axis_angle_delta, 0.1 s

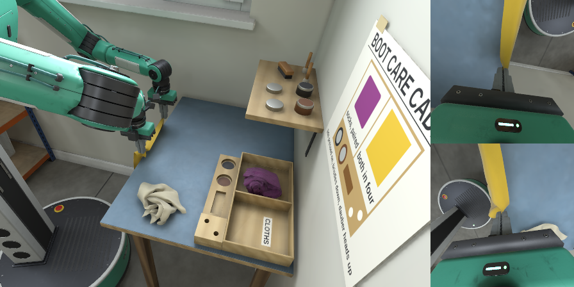R 443 21 67, 3 -2 -100, 93 -35 3, 1. L 524 233 69, 2 -1 -100, -93 36 -2, 2. Base. Camera 577 -695 731, 15 73 -66, 99 -14 7

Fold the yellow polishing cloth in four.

right position: 2.2 -0.9 -0.6; rotation: 0.20 0.98 0.00 1.2; gripper: 0.0
left position: 2.1 -0.9 -0.5; rotation: 0.45 0.89 0.00 0.7; gripper: 0.0
base: 0.0 0.0 0.0
